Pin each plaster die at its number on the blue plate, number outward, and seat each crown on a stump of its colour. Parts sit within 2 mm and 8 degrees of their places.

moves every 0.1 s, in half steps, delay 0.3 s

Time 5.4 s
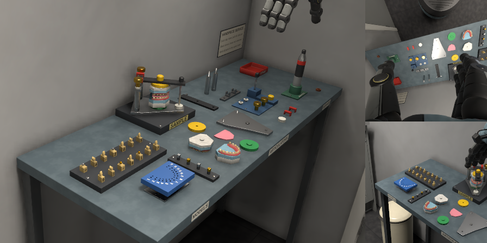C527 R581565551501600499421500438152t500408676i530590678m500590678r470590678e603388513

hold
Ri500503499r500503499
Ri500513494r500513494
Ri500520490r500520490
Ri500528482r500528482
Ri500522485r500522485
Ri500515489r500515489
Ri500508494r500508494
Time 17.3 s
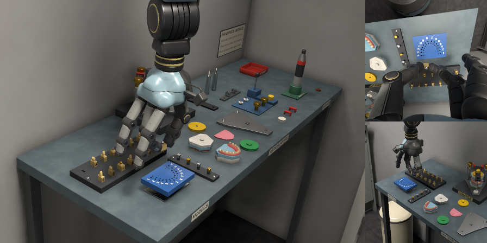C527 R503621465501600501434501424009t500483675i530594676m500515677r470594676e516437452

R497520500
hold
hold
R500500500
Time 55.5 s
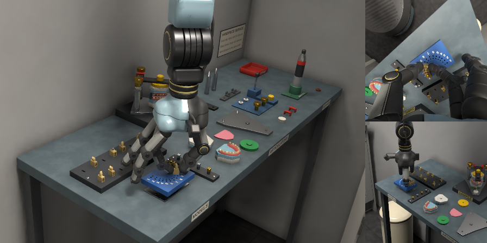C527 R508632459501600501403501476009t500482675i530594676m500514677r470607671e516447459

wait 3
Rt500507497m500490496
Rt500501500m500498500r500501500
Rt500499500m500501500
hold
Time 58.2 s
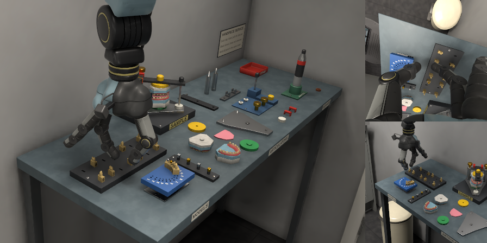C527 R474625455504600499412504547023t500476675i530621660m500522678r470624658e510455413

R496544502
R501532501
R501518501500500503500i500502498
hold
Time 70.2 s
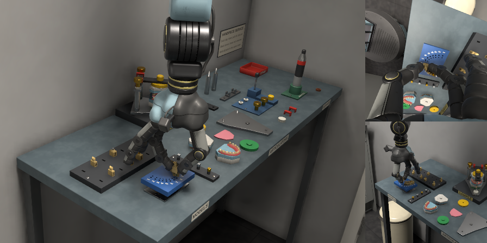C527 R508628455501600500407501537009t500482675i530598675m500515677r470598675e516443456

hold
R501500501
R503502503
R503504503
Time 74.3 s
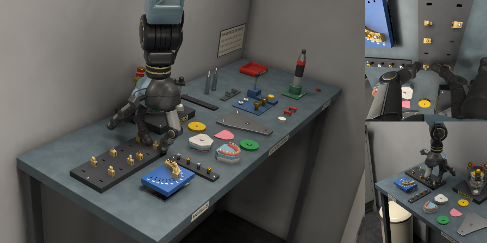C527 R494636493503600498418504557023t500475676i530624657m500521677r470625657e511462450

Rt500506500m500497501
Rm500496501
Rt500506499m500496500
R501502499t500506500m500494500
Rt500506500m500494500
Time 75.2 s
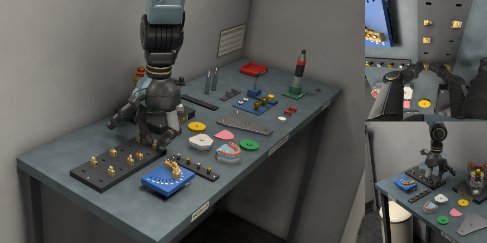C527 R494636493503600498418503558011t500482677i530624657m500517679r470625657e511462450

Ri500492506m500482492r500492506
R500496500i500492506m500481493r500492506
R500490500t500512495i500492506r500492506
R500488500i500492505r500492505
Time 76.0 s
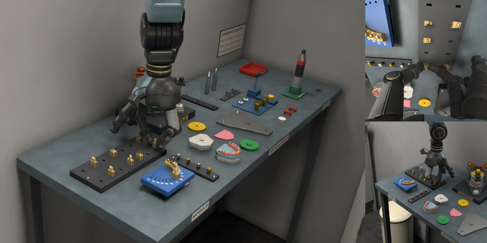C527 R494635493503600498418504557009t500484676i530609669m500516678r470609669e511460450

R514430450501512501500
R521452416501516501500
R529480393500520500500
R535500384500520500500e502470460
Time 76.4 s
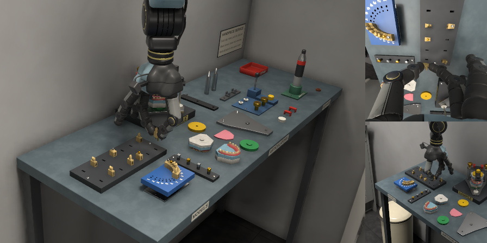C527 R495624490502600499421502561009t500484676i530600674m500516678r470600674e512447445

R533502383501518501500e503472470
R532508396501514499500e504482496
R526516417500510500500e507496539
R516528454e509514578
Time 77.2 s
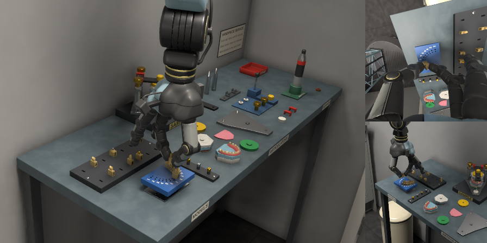C527 R505624454501600501435500576009t500484676i530598676m500516678r470598676e515440451

R499504501e503504517
Re502500507
hold
hold
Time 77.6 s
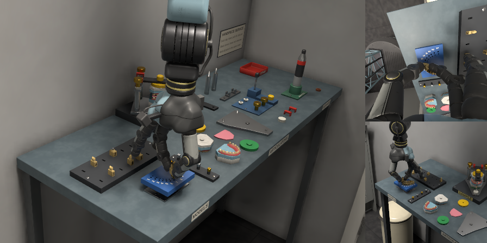C527 R506628454501600500434500575009t500484676i530598676m500516678r470598676e516443458

R501500501
R502502504
R503506506
R503508503
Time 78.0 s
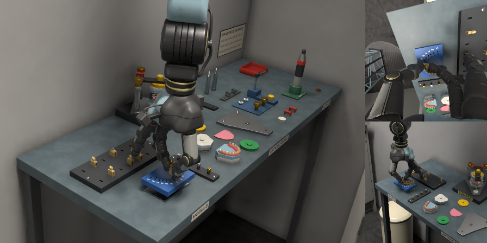C527 R506628454501600500434500575009t500484676i530598676m500516678r470598676e516443459

R503508500
R501510499
R500498500
hold
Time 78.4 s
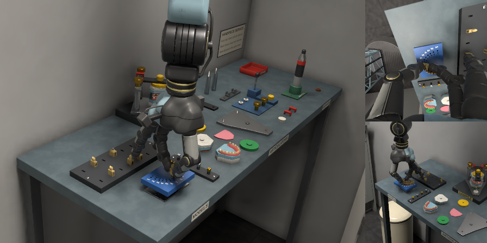C527 R506629455501600500434501575009t500484675i530598676m500516678r470598676e516445461

R499494501
hold
hold
hold
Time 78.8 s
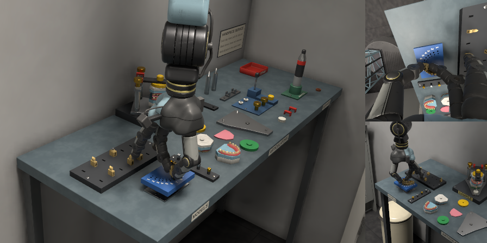C527 R506629455501600500434500575009t500484675i530598676m500516678r470598676e516445461

hold
R500502500
hold
R500504500
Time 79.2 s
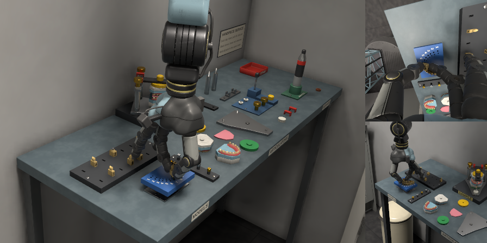C527 R506629454501600500434501575009t500484675i530598676m500516678r470598676e516445461

hold
R500504500
hold
R500504500
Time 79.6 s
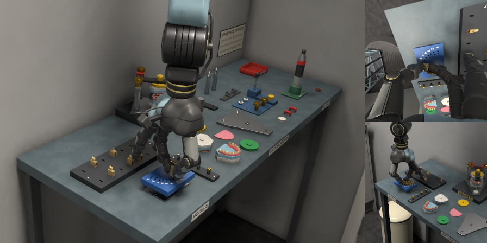C527 R506630454501600500434501575009t500484675i530598676m500516678r470598676e516445461

hold
R500504503
hold
R500504500
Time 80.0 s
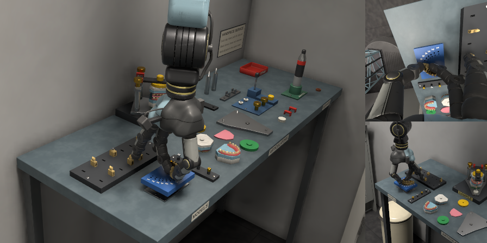C527 R506631454501600500434501575009t500484675i530598676m500516678r470598676e516446462

R500500500
hold
hold
hold
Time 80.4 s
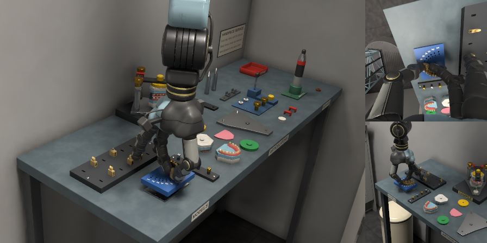C527 R507631454501600500434501575009t500484675i530598676m500516678r470598676e516447462

hold
hold
R499498501t500507497m500488495
Rt500501499m500498499
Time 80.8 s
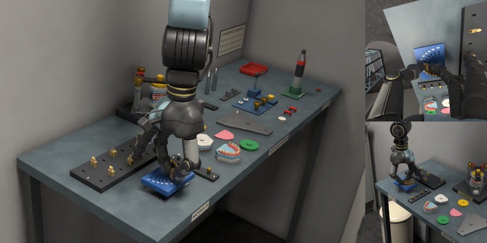C527 R507631454501600500434501575009t500484675i530598676m500516678r470598676e517447462

Rt500499500m500501500
hold
Rm500501500
Rt500500499m500501500
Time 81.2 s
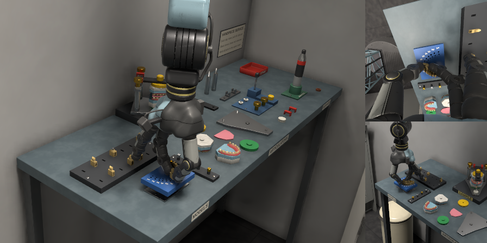C527 R506631454501600500434501575011t500482676i530598676m500516678r470598676e516446462

Rt500497500m500504500
Rt500494500i500512493m500505500r500512493
Rt500494500i500519488m500504500r500515491
Rt500496500i500519487r500515490
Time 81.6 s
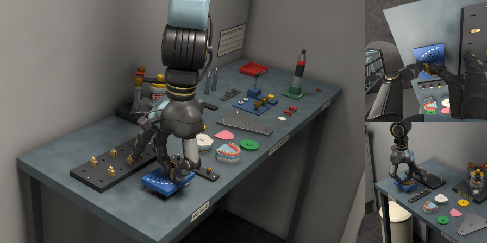C527 R506631454501600500434501575014t500481676i530598676m500518678r470598676e516446462

Rt500499500i500515488r500513491
Ri500510492r500512491
R501492499i500507494r500510492
R500470500
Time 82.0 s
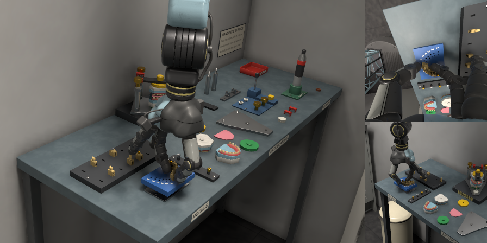C527 R506631454501600500434500575023t500475676i530615665m500522678r470612667e516446462

R497458503r500503497
R492470509500496500500i500501499
R482488513501494499500r500501499e475494383
R476496516500494497500r500504497e477506388
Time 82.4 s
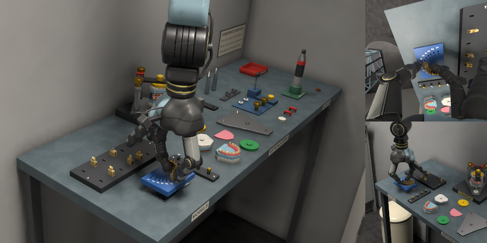C527 R506627455500600500434500575023t500476676i530624658m500522678r470624658e516441458

R475494515499494499500e486508427
R479494519500494500500r500502498e493508461
R478494520500494500500e496504477
R465498525500490500500e495512476
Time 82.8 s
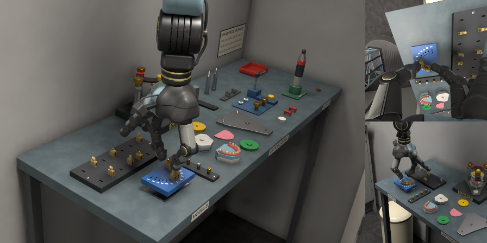C527 R502624457501600499432501573023t500476676i530624657m500522678r470623658e513441439

R436502544499482499500e490530466
R418510561500478497500
R421526560500480497500
R441542546499484499500
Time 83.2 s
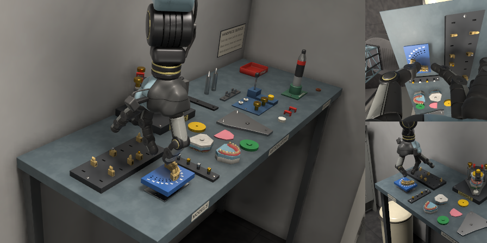C527 R495623462501600499427502568023t500476676i530624657m500522678r470625657e511444433

R468550525
R490548507
R500536500
R501524499
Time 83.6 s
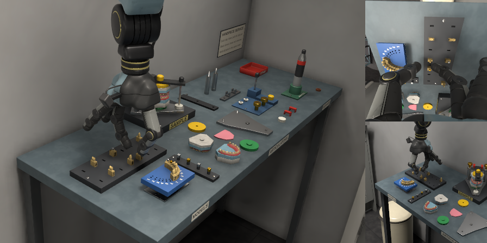C527 R481629473504600498418505558023t500476676i530624657m500522678r470625657e509459432

hold
hold
hold
Rt500501500m500499500
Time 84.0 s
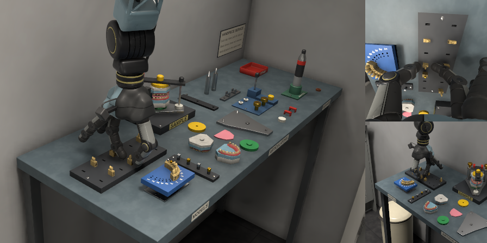C527 R480636473504600498418504558023t500476676i530624657m500522678r470625657e509463433

Rt500504500m500496500
Rt500505500m500495500
Rt500505500
Rt500505500m500495500
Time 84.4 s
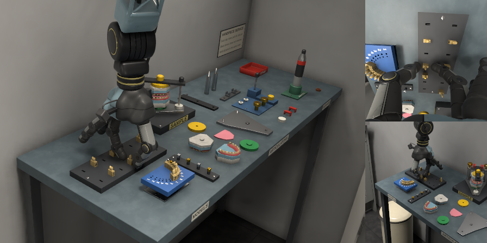C527 R480636473503600498418504558021t500477676i530624657m500521678r470625657e509463434

Rt500505500m500496500
Rt500499500m500499500
Rt500504499i500499501m500494498r500498501
Rt500508496i500494505m500487494r500493506
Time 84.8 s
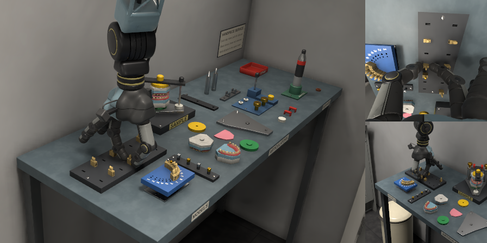C527 R480636473503600498418504558012t500481676i530624657m500517678r470625657e509463434

Rt500513495i500493506m500482492r500493506
Rt500512495i500492506r500492506
R500496500t500512495i500492506m500483493r500492506
R500492500i500492506r500492506
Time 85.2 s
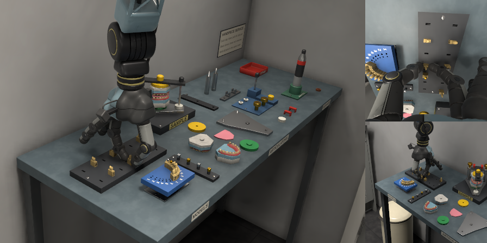C527 R481637473503600498418504558010t500482676i530620661m500515677r470620661e509463434

R499488501i500492505r500492505e500494489
R500484500i500492505r500492505e500490489
R500468500501506501500i500492505r500492505
R501446499501512501500i500492505r500492505
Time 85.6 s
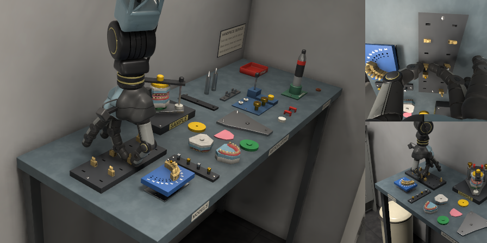C527 R480635473503600498418504558009t500483675i530611668m500515677r470611668e509462433

R519434482501528501500i500492505r500492505
R545432460501544501500i500492504r500494503
R570454437501556501500e512428467
R587480422501560501500
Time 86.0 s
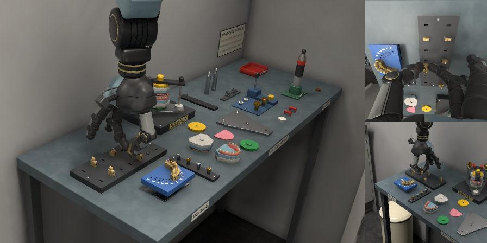C527 R482626472502600499425503566009t500483675i530601673m500515677r470601674e510453431

R587506422501552499500i500497501r500498501
R573516437501540499500e507482537
R547528462500522500500e503506549
R522534485499508499500e499522542
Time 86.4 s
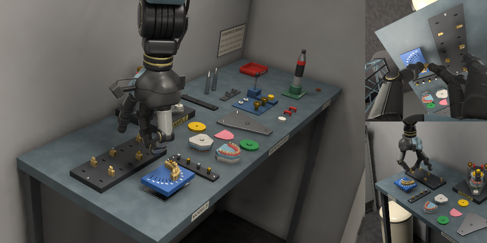C527 R498620458500600500457500590009t500483675i530596676m500515677r470597675e512439429

R507534498e493532516
R503528500e493528499
R503516500e496516493
Re498506496
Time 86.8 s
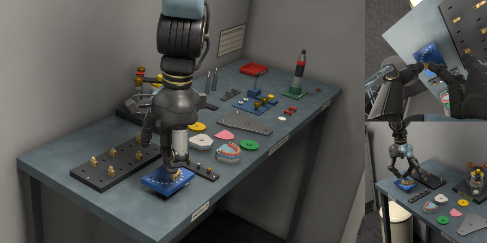C527 R504626453501600500466500594009t500483675i530594676m500515677r470596676e512442437

hold
hold
hold
R501500499e498504493
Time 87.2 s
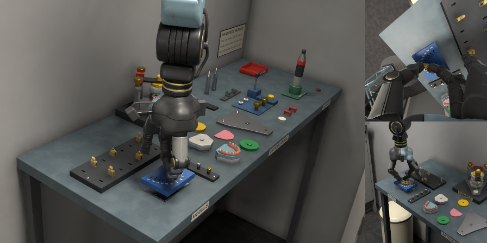C527 R504628453501600500466501594009t500483675i530594676m500515677r470596676e511445436

R503502500e498502484
R503504500e496508475
R504506501e496510475
R501508501e497510480
R500510500
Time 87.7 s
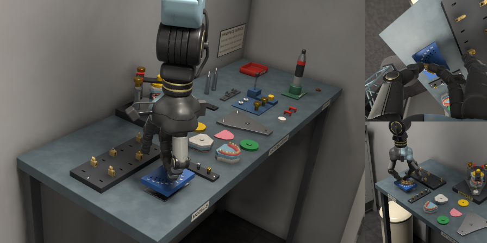C527 R505629453501600500466501594009t500483675i530594676m500515677r470596676e511446433

R500510500
R501510501
R501508501
hold
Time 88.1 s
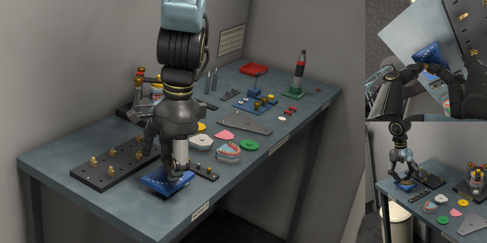C527 R505630453501600500466501594009t500483675i530594676m500515677r470596676e510448431

R500500500
hold
hold
hold
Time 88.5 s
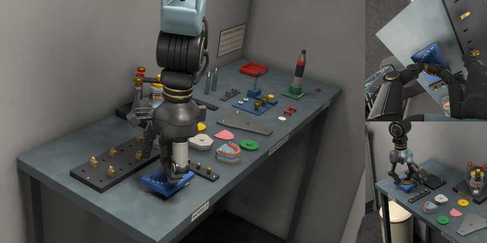C527 R505632453501600500466501594009t500483675i530594676m500515677r470596676e510449431

hold
hold
Rt500509497m500487495r500499500
Rt500503499m500495499
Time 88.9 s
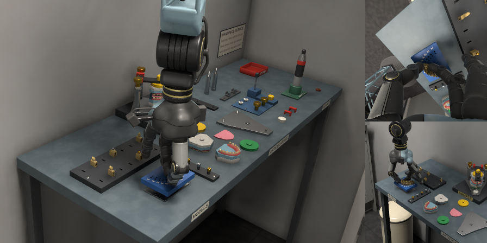C527 R505632453501600500466501594009t500483675i530594676m500515677r470596676e510449431

Rt500499500m500501500r500501500
Rr500501500
Rt500499500
Rt500499500m500500499
Rt500496500m500502500
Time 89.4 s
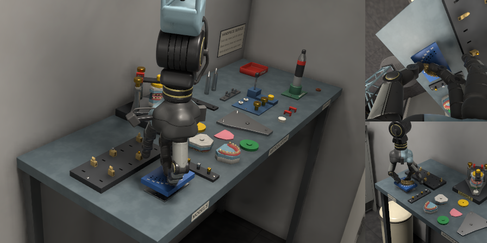C527 R505631453501600500466501594012t500482675i530594676m500517678r470596676e510449431

Rt500495500m500504500
Rt500495500m500503500
Rt500496500
R501496501t500497500
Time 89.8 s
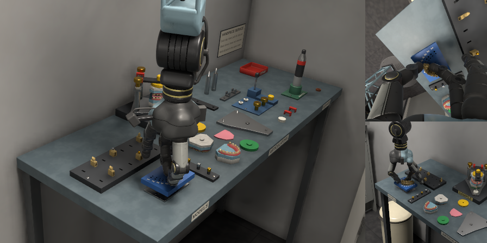C527 R505632453501600500466501594015t500480675i530594676m500518678r470596676e510449431

R501472501500498500500
R497450509500496500500t500499500i500510495r500509495e508456488
R479454546501484501500t500501500i500519489r500516491e505470483
R462474585500472500500t500501500i500520489m500501500r500521487e500502494
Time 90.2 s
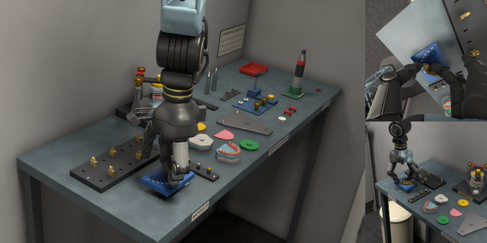C527 R505631453501600500466501594022t500476675i530594676m500521678r470596676e511447431

R450492612500462500500i500519487r500519487e496524516
R446502622500456500500t500500501i500513490
R447504620500452500500i500509493r500508493
R446506619500454500500i500506495e497544552
